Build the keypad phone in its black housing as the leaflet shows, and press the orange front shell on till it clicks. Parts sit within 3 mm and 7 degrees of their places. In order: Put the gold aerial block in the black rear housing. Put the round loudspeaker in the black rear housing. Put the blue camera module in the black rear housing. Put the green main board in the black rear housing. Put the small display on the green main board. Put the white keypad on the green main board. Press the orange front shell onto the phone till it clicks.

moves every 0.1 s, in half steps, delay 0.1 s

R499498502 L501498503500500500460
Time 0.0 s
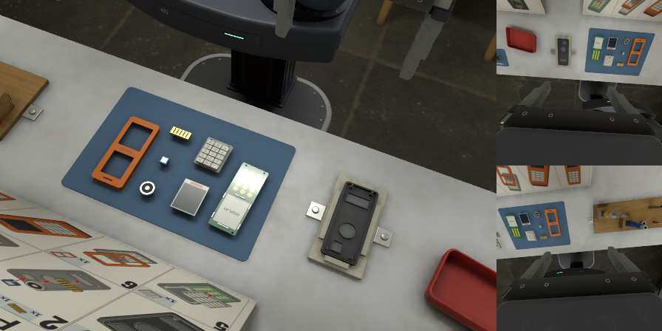C560 R440582361500600500409500541110e432514438 L525576331500600500409500541110e565515398

R489496508 L495502504500500500460
R474490520 L490508506500500500460
R451482533 L473524513500510500500
R432474544 L453544521500524500460
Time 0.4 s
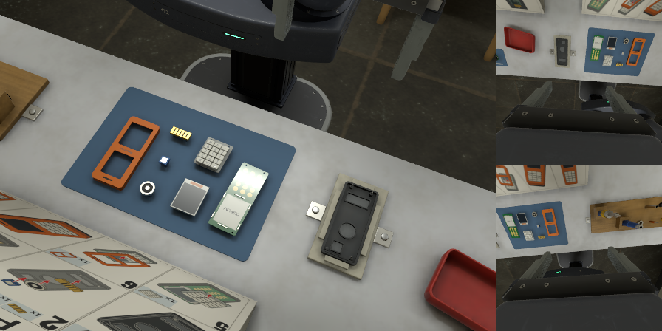C560 R434580364500600500409500541110e430514442 L522579332500600500410500544090e565515397

R432474544 L436560528500544500460
R448480536 L431566529500562500460
R468488522 L427570532499572502460
R488494510 L428570530499574502472
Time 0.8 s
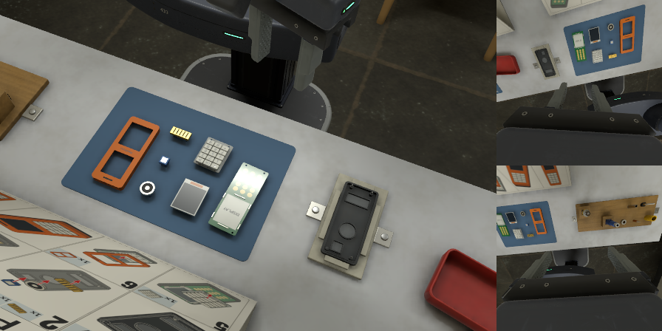C560 R423576371500600500409500541110e428514449 L510591337500600500430500572040e562515394

L428570530499574502500
L425572531500576500500
L427572532500576500500
L431570529499574502500
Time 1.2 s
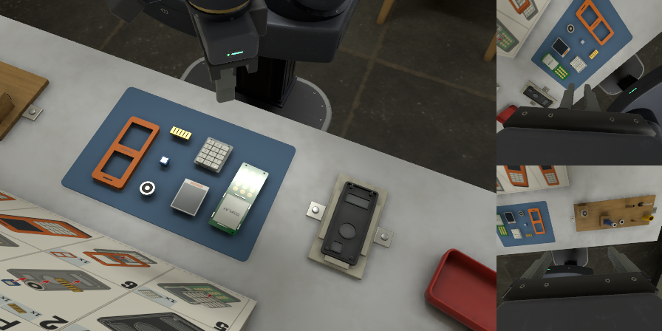C560 R422575371500600500409500541110e427514450 L492609344501600500486500599019e552518382

L439576527499572502500
L447586524499572502500
L464584517500556500500
L485570508500532500500
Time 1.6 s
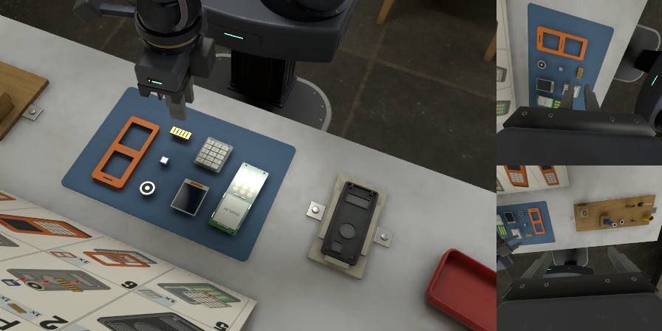C560 R422575371500600500409500541110e427514450 L480626349501600500535500594019e541523371

L496548503499514502500
L502526501
L502512501
hold
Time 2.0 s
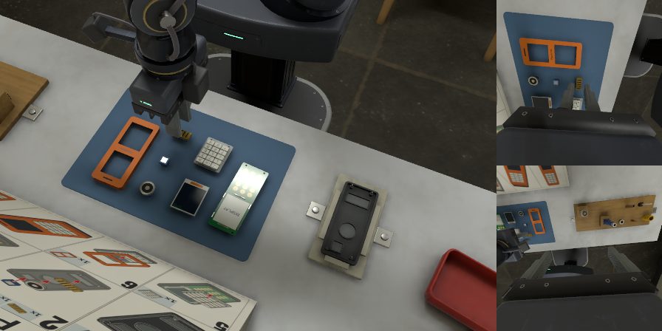C560 R423575372500600500409500541110e427514450 L480634349500600500541500591019e538526368

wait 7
R501498503 L501498503
hold
hold
R501498503 L501498503
hold
hold
L502498501
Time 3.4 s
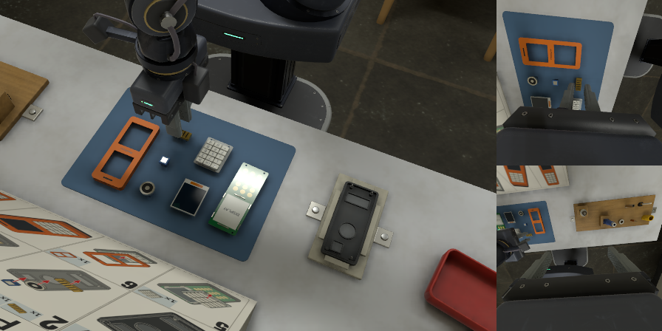C560 R422575372500600500409500541110e427514450 L480633349500600500540500591019e538526368

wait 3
L500504500
L500510500
L502518501
L502520501
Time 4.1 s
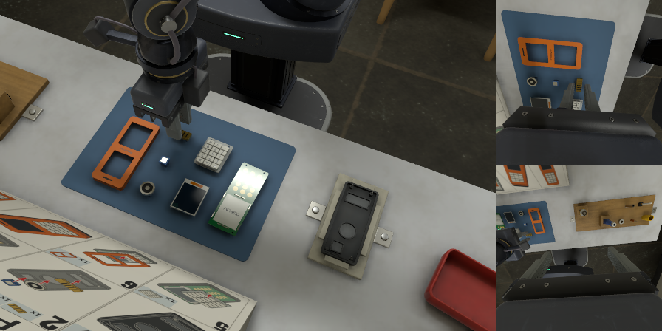C560 R422575372500600500409500541110e427514450 L480635349500600500540500591019e538526368

L500514500
L500506500
L502502501
hold
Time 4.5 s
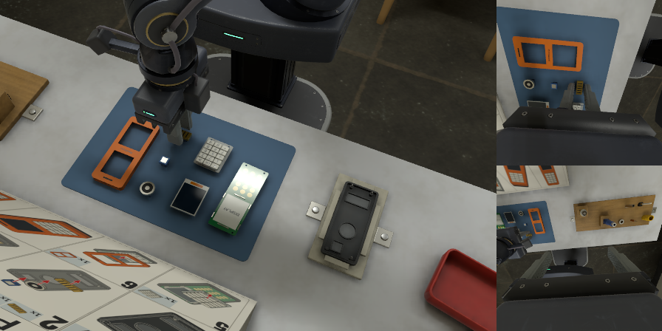C560 R422575372500600500409500541110e427514450 L480638349500600500540500591019e536527366

hold
L502498501500498500490
hold
hold
hold
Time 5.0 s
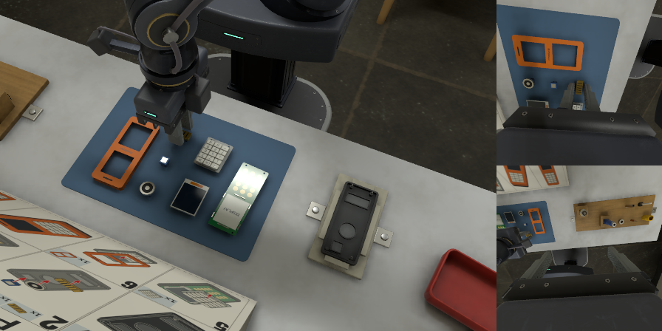C560 R422575372500600500409500541110e427514450 L480638349500600500540500592019e536527366

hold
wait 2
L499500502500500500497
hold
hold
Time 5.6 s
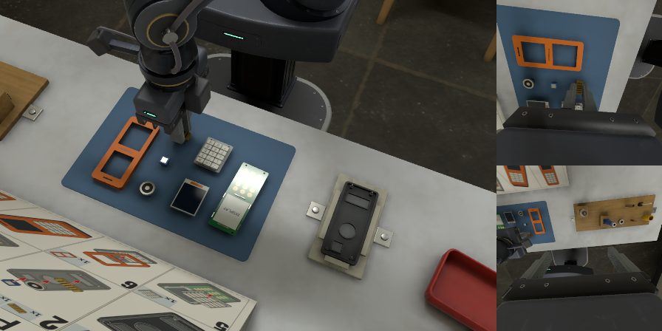C560 R422575372500600500409500541110e427514450 L480638349500600500540500592011e536527366

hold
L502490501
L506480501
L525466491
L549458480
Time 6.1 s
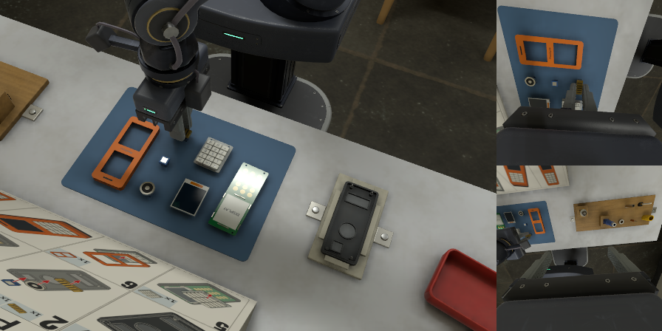C560 R422575372500600500409500541110e427514450 L482634348500600500540500592011e539526368

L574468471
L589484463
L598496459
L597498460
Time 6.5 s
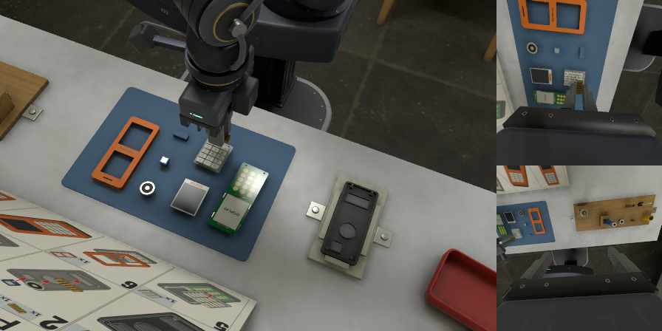C560 R422575372500600500409500541110e427514450 L497630341499600500540500592012e549523372

L595498459
L598498459
L595500459
L597500460
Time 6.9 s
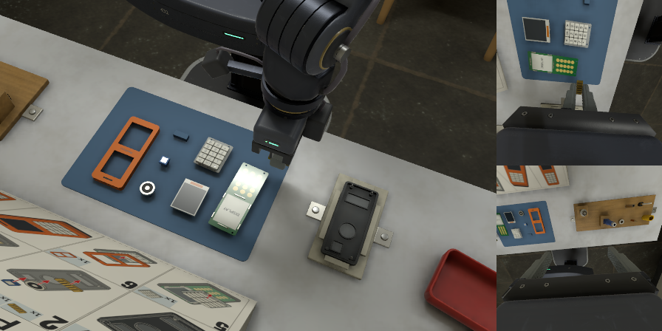C560 R423575372500600500409500541110e427514450 L520630331500600500540500592011e561522377

L595502461
L589506463
L569518471
L548528482
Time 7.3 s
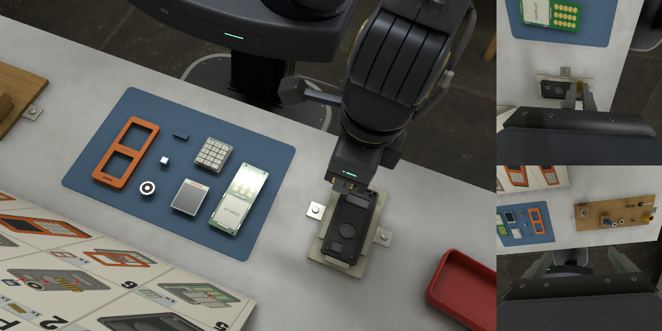C560 R423575372500600500409500541110e427514450 L537631324500600500540500592011e566523378

L522524493
L507514499
L499504502
L499500502
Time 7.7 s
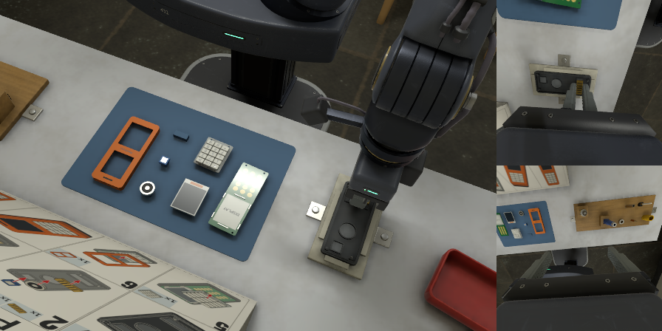C560 R423575372500600500409500541110e427514450 L541636322500600500540500592011e567525375

hold
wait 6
L502502501
L502504501500502500500
L502504501
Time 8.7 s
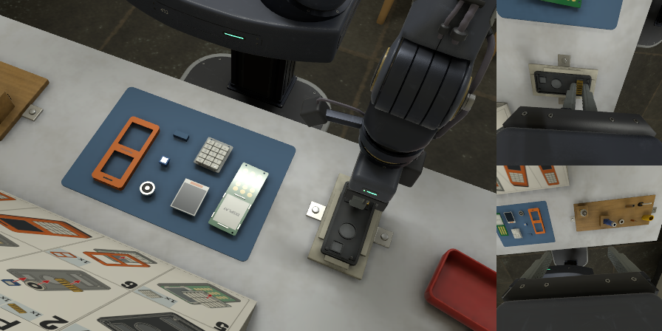C560 R423575372500600500409500541110e427514450 L541636322500600500540500592011e567525375

L500504500
L500504500
L501504503
L501502503
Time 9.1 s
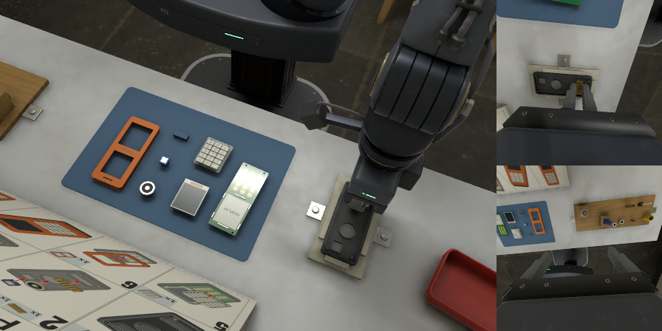C560 R423575372500600500409500541110e427514450 L541637322500600500540500591011e567526374

L501504503
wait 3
L499500502500500500504
hold
hold
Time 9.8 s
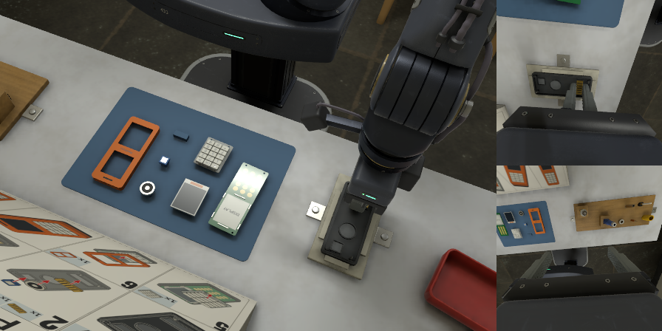C560 R423575372500600500409500541110e427514450 L541638322500600500540500591011e567526373

hold
hold
hold
L501490503
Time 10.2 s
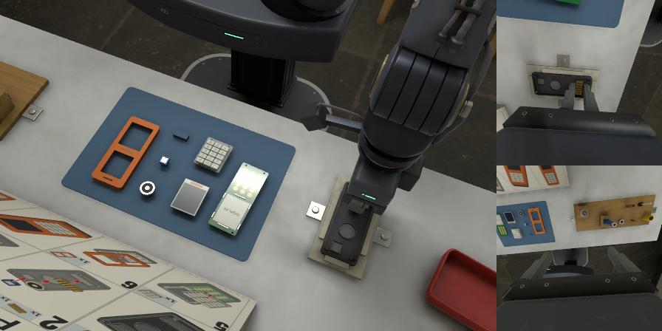C560 R423575372500600500409500541110e427514450 L541638322500600500540500591015e567526373

L496480503500500500512
R501498503 L471464503
L444456504
L416466506
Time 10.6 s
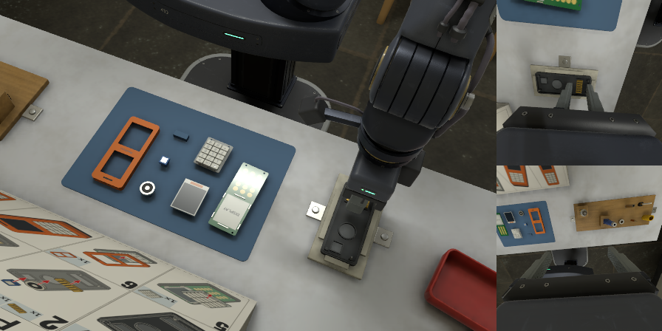C560 R423575372500600500409500541110e427514450 L537633322500600500540500591027e566524376

L401486507
L393496510
L393498510
L390498508
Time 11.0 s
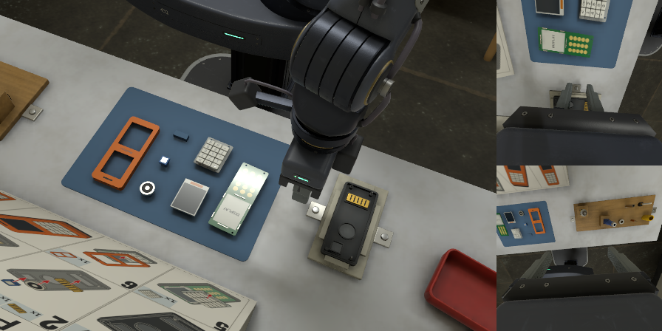C560 R423575372500600500409500541110e427514450 L516630324500600500540500591027e557525370

L393498507
L394500508
L394500508
L392500509
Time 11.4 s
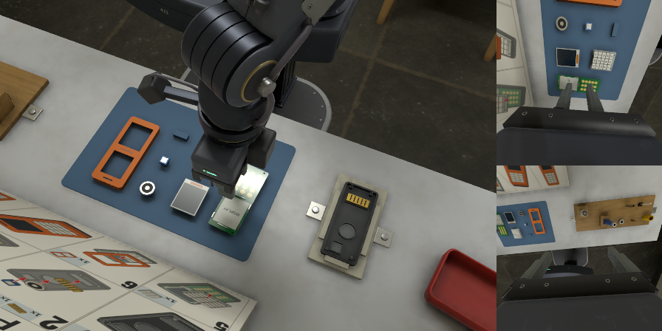C560 R423575372500600500409500541110e427514450 L496630325500600501540499592027e548528365

L396502509
L415508508
L436512505
L464514504
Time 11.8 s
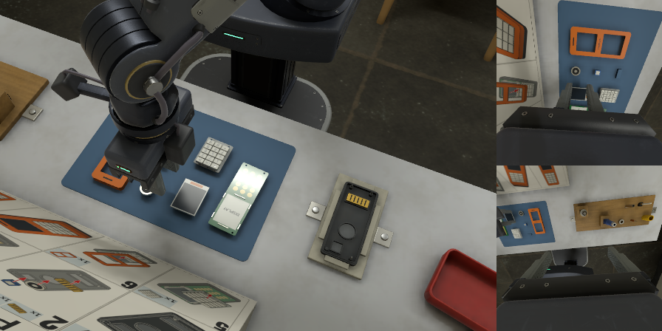C560 R422575372500600500409500541110e427514450 L473631326500600501540499591027e531534359

L487512502
hold
hold
hold
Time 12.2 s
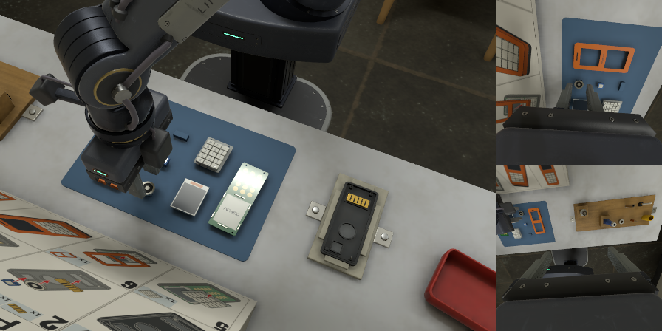C560 R423575372500600500409500541110e427514450 L470633326500600500540500591027e530535359

hold
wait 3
L502504501
L502512501498500499500
L502518501
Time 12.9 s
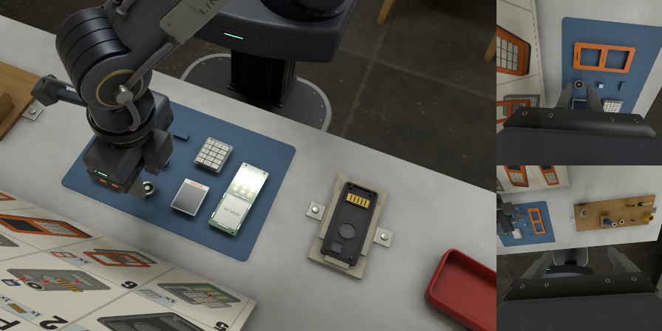C560 R423575372500600500409500541110e427514450 L470635326500600500540500591027e529535358

L499520502
L500516500
hold
L502500501
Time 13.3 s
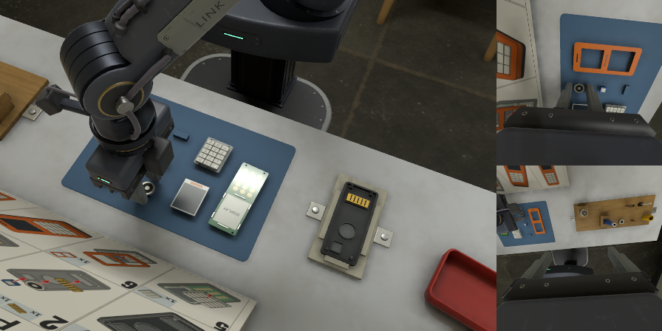C560 R423575372500600500409500541110e427514450 L470638326500600500540500591027e528537357

L502500501500500500489
hold
hold
hold
hold
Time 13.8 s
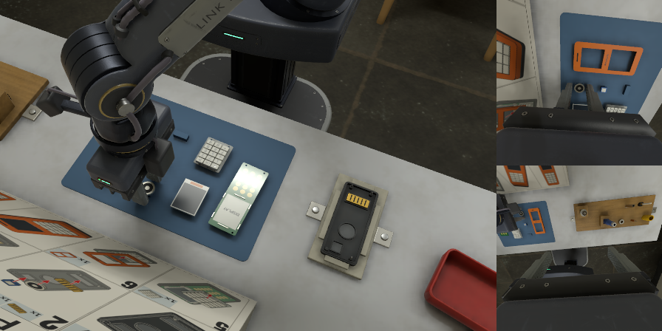C560 R423575372500600500409500541110e427514450 L470638326500600500540500591022e528537357

hold
hold
L501498503499500502496
hold
hold
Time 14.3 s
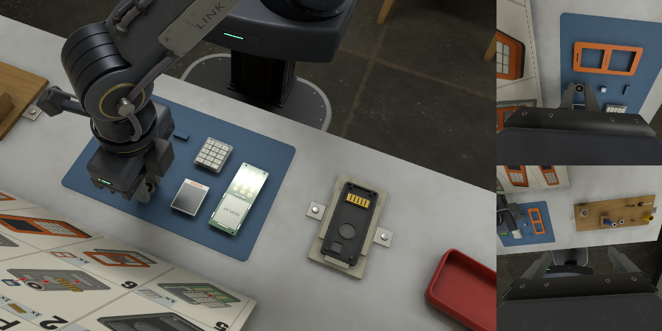C560 R422575372500600500409500541110e427514450 L470638326500600500540500591019e528536358

hold
L500490500
L504478500
L527464496
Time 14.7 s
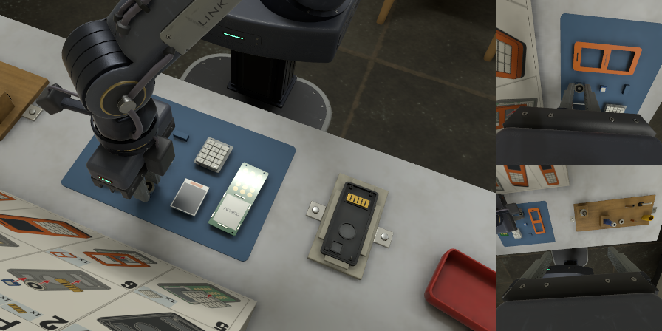C560 R422575372500600500409500541110e427514450 L470636326500600500540501591019e529536358

L555458490
L581468483
L596484480
L603496479
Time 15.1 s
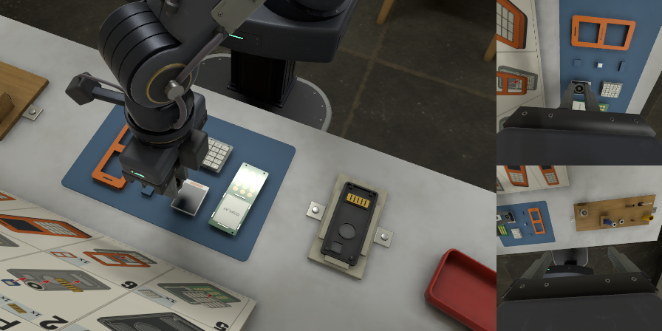C560 R423575372500600500409500541110e427514450 L486630323499600499540501591019e541531362

L604498477
L606500478
L607498477
L601498478
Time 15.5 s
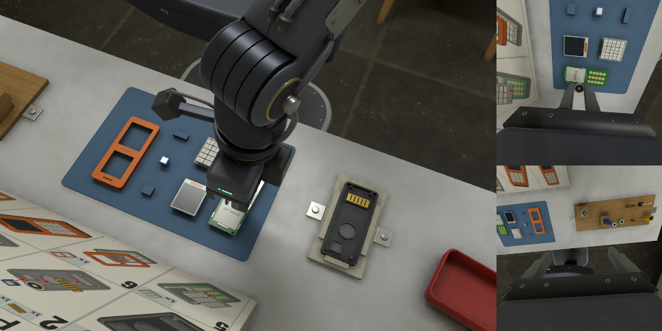C560 R423575372500600500409500541110e427514450 L508630318499600500540501591019e554528366

L604500477501500498500
L604504477
L599506479
L575516485
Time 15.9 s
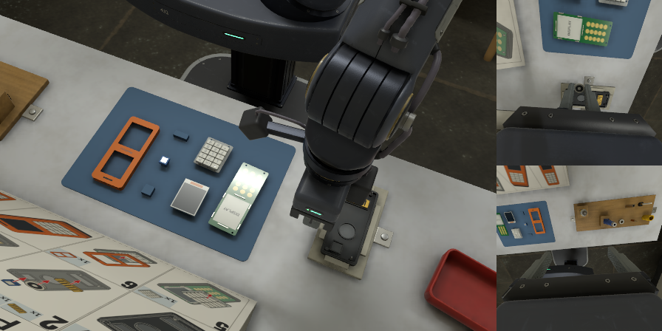C560 R423575372500600500409500541110e427514450 L530631313500600500541500591019e563528369

L549526492
L525526495
L507514499
L499506502
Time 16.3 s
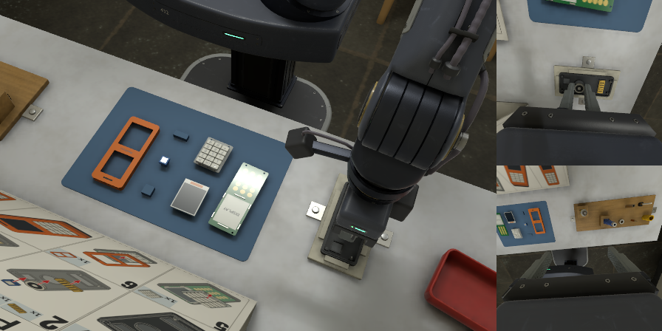C560 R423575372500600500409500541110e427514450 L537636311500600500540500591019e564530367

hold
L499498502
hold
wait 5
L501502503
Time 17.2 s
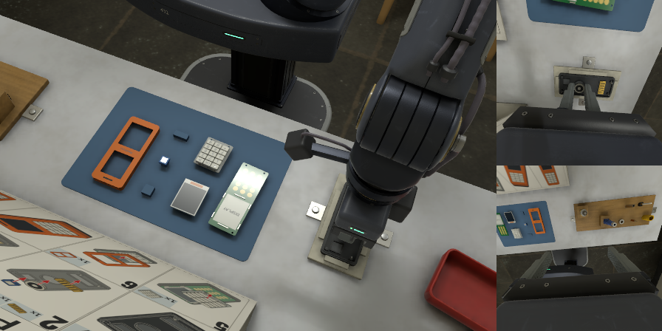C560 R423575372500600500409500541110e427514450 L537636311500600500540500591019e564530367

L501506503
L502508501
hold
L499502502
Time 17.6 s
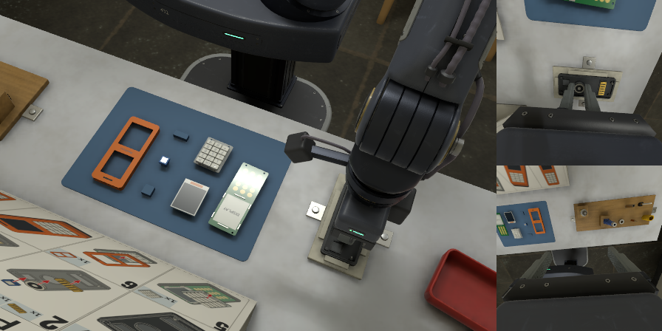C560 R423575372500600500409500541110e427514450 L537637311500600500540500591019e564530366

L499502502
hold
L499500502
L499500502
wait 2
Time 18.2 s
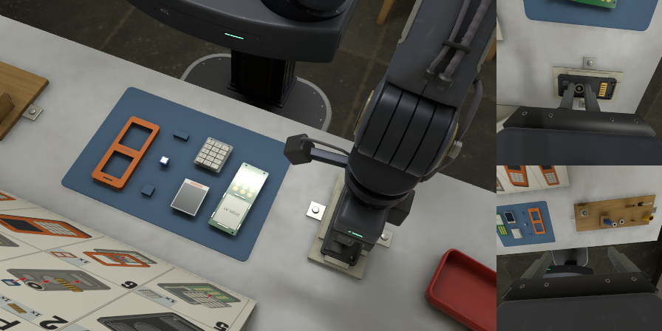C560 R423575372500600500409500541110e427514450 L537638311500600500540500591019e564530366

L501500503500500500510
L501500503500500500504
hold
hold
hold
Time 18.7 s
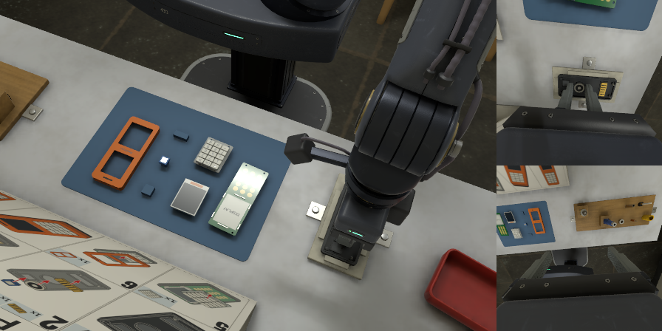C560 R423575372500600500409500541110e427514450 L537638311500600500540500591023e564530366

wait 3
L499490502
L496480503500498500496
L477466510500486500500
L454456523500468500500
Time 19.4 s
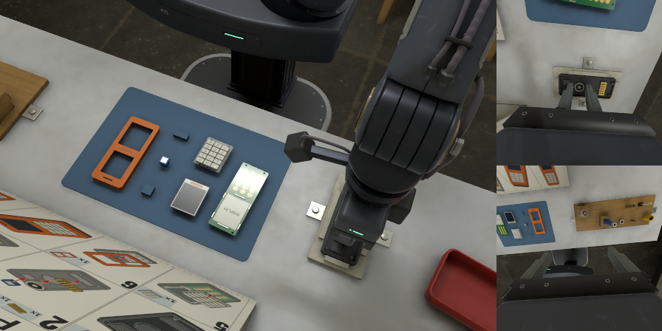C560 R423575372500600500409500541110e427514450 L536636311500600500539500592023e564529368

L428466535500448500500
L415484542500432500500
L405494543500424500500
L405498543500422500500
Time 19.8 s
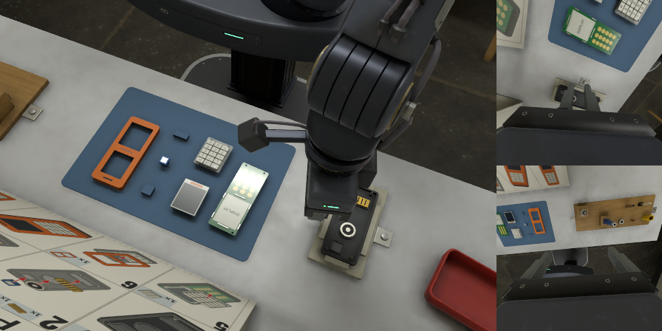C560 R423575372500600500409500541110e427514450 L520630318500600500499500600019e556525370

L405498543500422500500
L407498544500422500500
L407498544500422500500
L407500544500424500500
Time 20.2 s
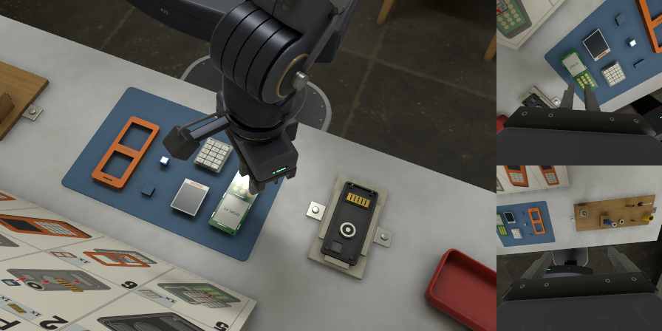C560 R423575372500600500409500541110e427514450 L500630327500600500445500584019e543524371

L408500542499426502500
L411502542499430502500e439504504
L428508535500452500500
L446514526500476500500
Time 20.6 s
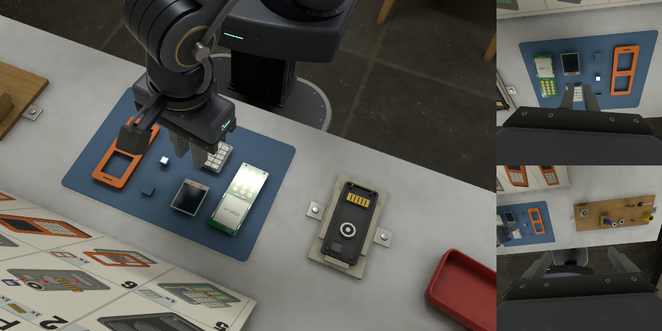C560 R422575372500600500409500541110e427514450 L481630336500600500411500546019e530524372

L472514515
L492510507
hold
L502502501
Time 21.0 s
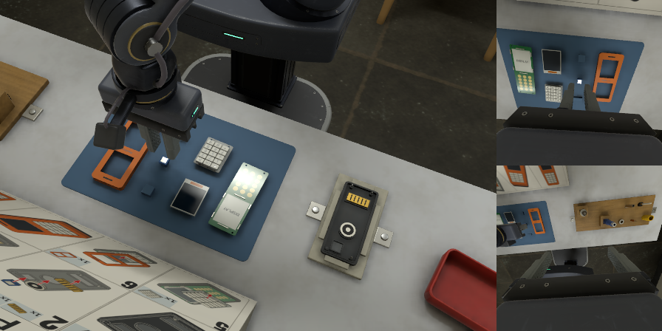C560 R422575372500600500409500541110e427514450 L476633338501600500409501540019e527525372

hold
hold
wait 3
L502504501
L500510500
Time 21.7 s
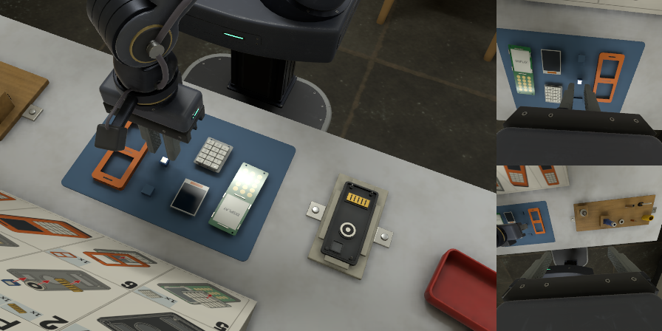C560 R422575372500600500409500541110e427514450 L476633338500600500409500541019e527525371

L500516500
L502518501
L502514501
L501508503
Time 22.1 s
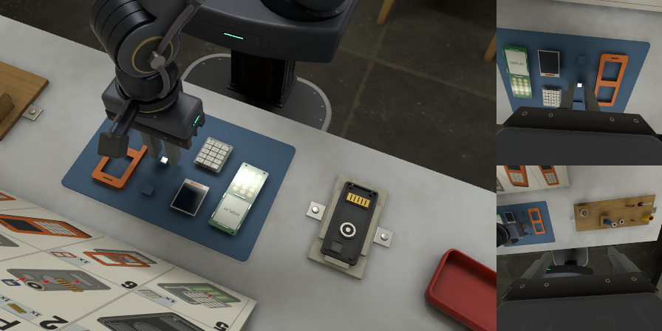C560 R422575372500600500409500541110e427514450 L476637338500600500409500541019e525527370

hold
hold
L502498501500498500490
hold
hold
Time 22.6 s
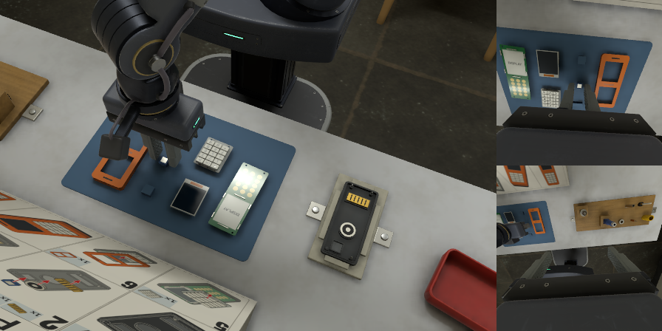C560 R422575372500600500409500541110e427514450 L476638338500600500408500540019e525527370

hold
hold
hold
hold
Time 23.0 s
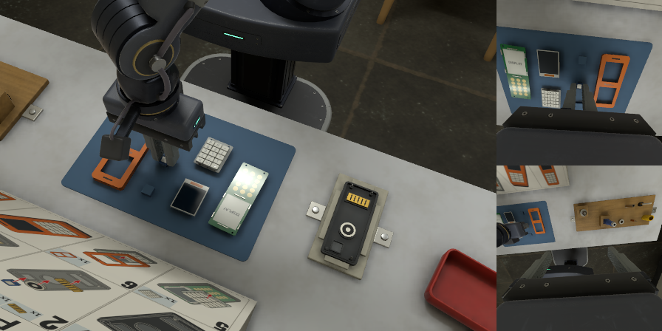C560 R422575372500600500409500541110e427514450 L476638338500600500408500540011e525527370

L500500500500500500497
hold
hold
L501498503
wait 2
L502490501
L504480500
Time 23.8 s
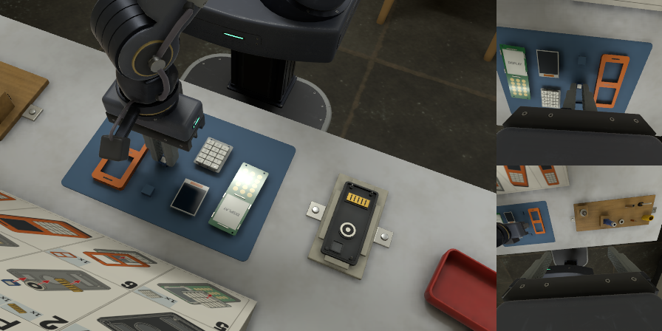C560 R422575372500600500409500541110e427514450 L475638338501600500408500540011e525527370

L523466490
L546458477
L571468463
L584486456
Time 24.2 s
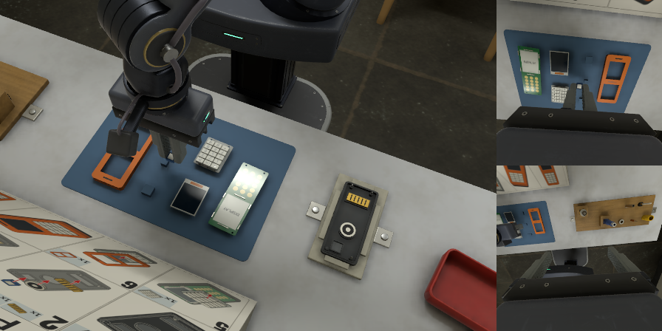C560 R423575372500600500409500541110e427514450 L482631335500600500408500540011e533524372

L590496452
L594498450
L591498450
L591498450
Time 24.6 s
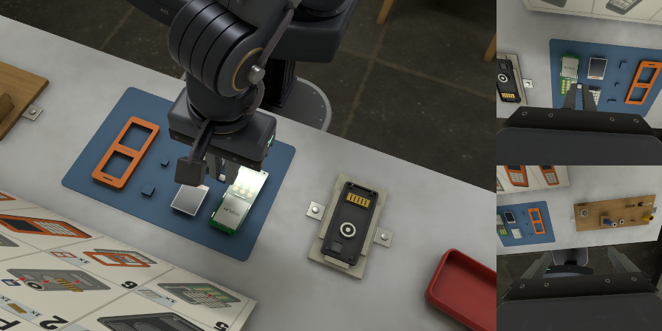C560 R423575372500600500409500541110e427514450 L501630324500600500408500540011e543524371

L588498451
L591500450
L590502452
L587506455
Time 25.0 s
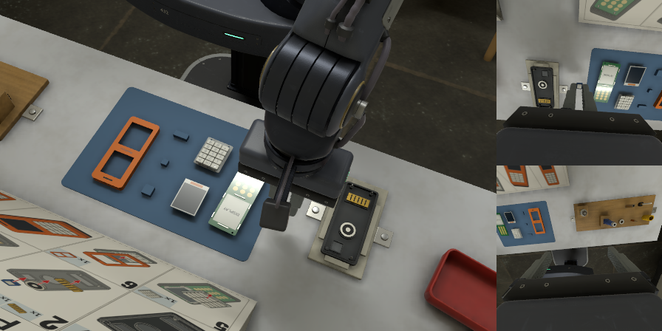C560 R423575372500600500409500541110e427514450 L520630313500600500408500540011e551525369

L565518466
L542526479
L521524490
L506514497
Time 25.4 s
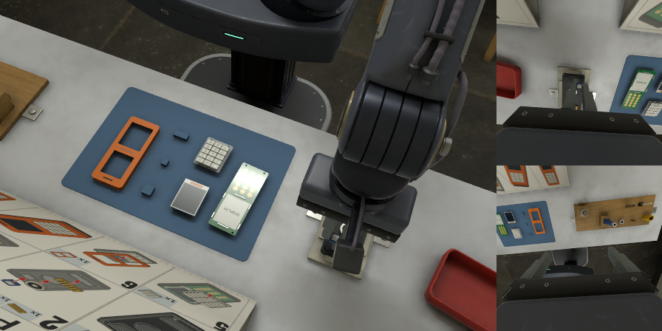C560 R423575372500600500409500541110e427514450 L533634307500600500408500540011e554528365

hold
L501500503
hold
hold
